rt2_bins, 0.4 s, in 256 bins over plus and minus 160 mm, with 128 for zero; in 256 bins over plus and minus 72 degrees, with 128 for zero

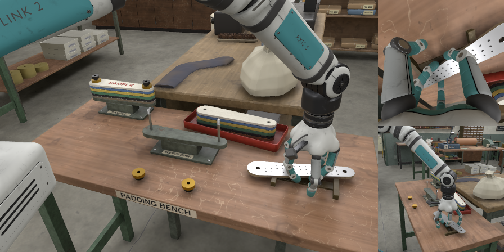R 465 -530 825, 0 0 -100, 100 -2 0, 103, tips 0 -55 147, 23 -9 148, 36 50 149, -36 50 149, -10 -6 147. Base. Camera -136 -369 1333, 83 17 -53, 16 -99 -6

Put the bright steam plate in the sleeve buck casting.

0 128 128 128 128 128 128 116 128 128 128 127 133 130 128 127 128 129 125 128 129 130 128 128 128 128
